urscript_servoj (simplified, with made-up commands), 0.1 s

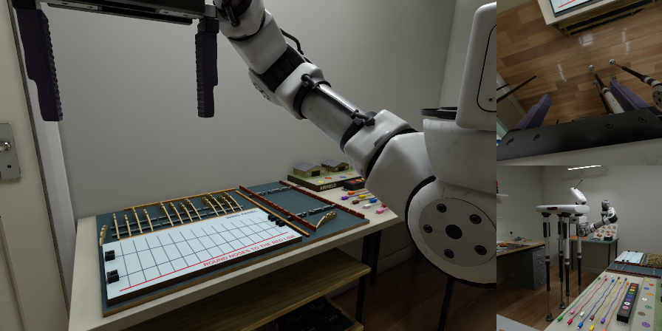R joints 2 113 -49 111 -51 115 -51, 396 287 385, 0 1 -100, -5 -100 -1, 110. Torso joints 644. Base. Camera 147 324 388, 84 -49 -24, -51 -86 0
servoj([0.0377, 1.9740, -0.8608, 1.9337, -0.8823, 2.0000, -0.8858])
rq_move(0)
set_torso([0.644])
set_base([0.000, 0.000, 0.0000])

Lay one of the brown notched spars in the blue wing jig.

servoj([0.2341, 1.9683, -0.8322, 1.9670, -0.8470, 2.0107, -1.0139])
